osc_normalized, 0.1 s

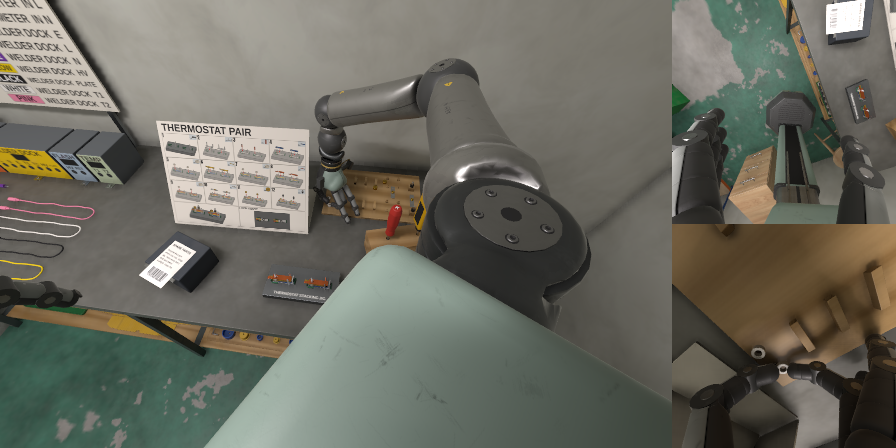R 478 -515 14, -5 12 -99, -100 1 5, 7, tips 0 -14 129, 23 92 137, 0 11 130, -23 90 139. L 398 102 402, 0 0 -100, 0 -100 0, 126, tips 0 76 145, 23 -74 147, 0 -74 147, -23 -74 147. Base. Head -52 52. Camera 101 -61 674, 38 -48 -79, -79 -62 0

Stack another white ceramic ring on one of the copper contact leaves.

[-0.041, -0.018, 0.062, 0.000, 0.000, 0.000, 1.00, 0.000, 0.000, 0.000, 0.000, -0.012, 0.008, 0.000, 0.000, 0.000, 0.000, 0.000, 0.000, 0.000, 0.000, 0.000, 0.000, 0.000, 0.000, -1.00, 0.000, 0.000, 0.000, 0.000, 0.000, 0.000, 0.000, 0.000, 0.000, 0.000, 0.000, 0.000, 0.000, 0.000, 0.000, 0.000, 0.000]
